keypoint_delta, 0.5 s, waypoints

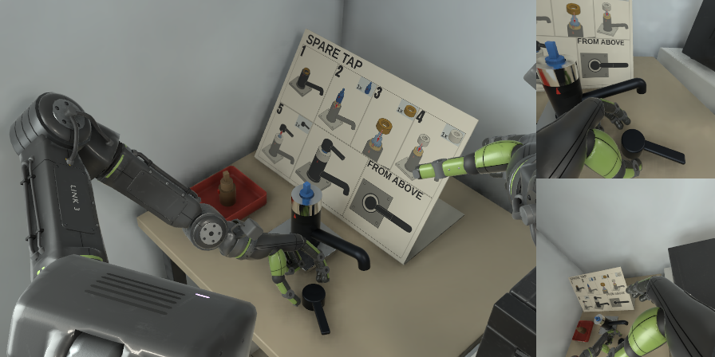R 205 491 558, -58 55 60, 79 22 57, 96, tips 15 -12 123, 21 106 124, 4 106 125, -13 107 122, -28 104 102. L 60 951 745, 48 75 -45, -69 0 -73, 54, tips 14 -12 124, 24 -81 125, 6 -82 125, -10 -40 66, -21 -39 60. Base. Camera 983, -1 68 73, 100 1 0

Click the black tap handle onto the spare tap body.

R500500500499500499499500500 L506512495508500508493500492t501494500i500505500m500505500r500500500l500500500 B500500500
